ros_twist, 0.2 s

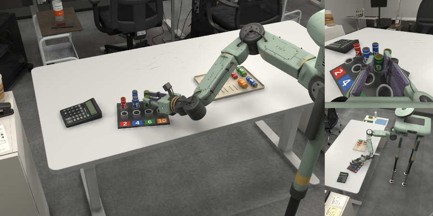R 661 480 69, 86 42 -30, 44 -90 -1, 23. Base. Camera -512 848 956, 75 -27 -61, -35 -94 -1

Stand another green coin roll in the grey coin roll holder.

twist: {linear: {x: -0.001, y: 0.000, z: -0.018}, angular: {x: 0.00, y: 0.00, z: 0.00}}
gripper: {position: 0.014}
cmd_vel: {linear: {x: 0.000, y: 0.000}, angular: {z: 0.00}}
